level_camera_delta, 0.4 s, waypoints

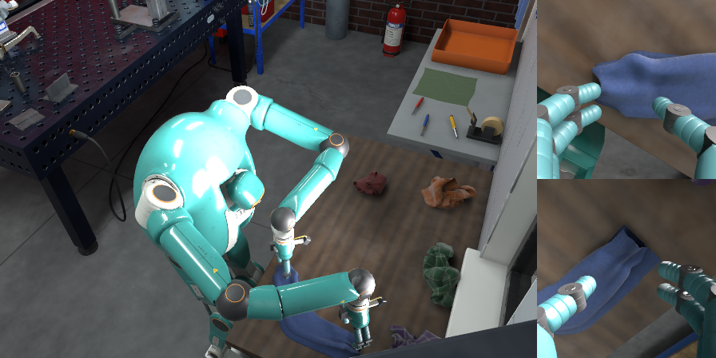R 179 1198 616, 1 100 0, 34 0 -94, 58, tips 0 -38 146, 12 37 147, -12 37 147. L -2 1250 869, 0 100 0, 15 0 -99, 48, tips 0 33 145, 12 -32 147, -12 -32 147. Base. Camera 2078, -3 70 71, 100 4 0

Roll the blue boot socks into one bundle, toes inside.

R500500500500500500499t500500500i500500500m500500500 L502529503500500500501t500499500 B500500500
